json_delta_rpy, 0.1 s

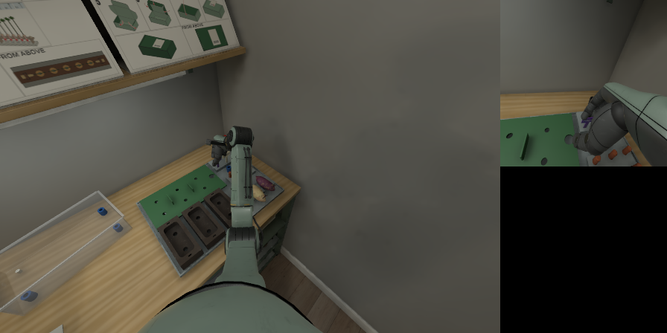R 764 -36 153, 5 39 -92, 100 -8 3, 19, tips 19 30 148, 20 83 150, 8 52 89, -14 48 80. Base. Camera 108 -22 748, 68 -19 -71, -27 -96 0

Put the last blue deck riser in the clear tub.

{"arm": {"position": {"x": 8.1, "y": -16.8, "z": -12.7}, "rotation": {"roll": 2.6, "pitch": -0.2, "yaw": -0.2}}}
